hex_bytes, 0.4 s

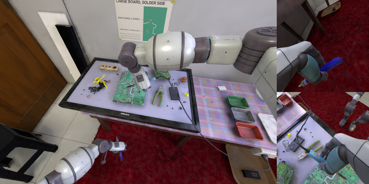R 51 502 485, 20 72 66, 24 62 -75, 13, tips 20 42 153, 31 75 154, 6 76 155. L -155 1041 190, -6 100 -2, -95 -6 -31, 19, tips 22 -36 153, 29 -76 154, 5 -75 154. Base. Head 0 52. Camera 1300, 0 78 62, 100 0 0

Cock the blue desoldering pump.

8047F57F6800800800FFF80080080080080080080080080081281176B800800800F76800800800800800800800800800800800800800800
